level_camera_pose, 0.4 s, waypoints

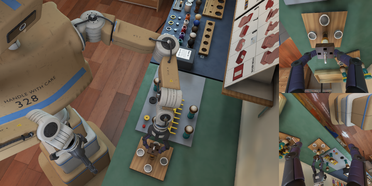R -175 878 294, 20 98 10, -46 0 89, 126, tips 0 -74 146, 0 74 147. L 90 1012 361, -11 95 -28, 94 0 -35, 42, tips 0 29 146, 0 -30 146. Base. Camera 1151, 2 84 54, 100 -2 0
R456719323520598510454500589126t500500500i500500500 L522753340489595472594500465042t500500500i500500500 B500500500

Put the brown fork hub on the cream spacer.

R456720323 L522757341489595472594500465027t500487497i500520495
